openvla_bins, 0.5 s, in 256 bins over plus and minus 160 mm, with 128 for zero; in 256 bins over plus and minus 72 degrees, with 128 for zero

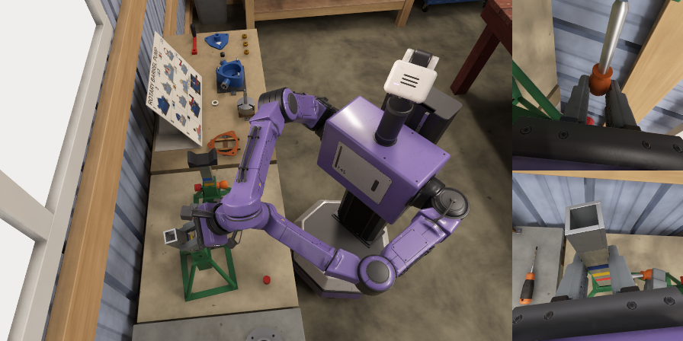R -173 168 835, -70 42 58, -24 -90 37, 30. L -184 122 1039, -95 -3 31, -25 -50 -83, 25. Base. Camera 1114, -3 -55 -83

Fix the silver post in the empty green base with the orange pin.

141 120 152 108 118 136 53 129 131 126 128 127 129 0 128 128 128
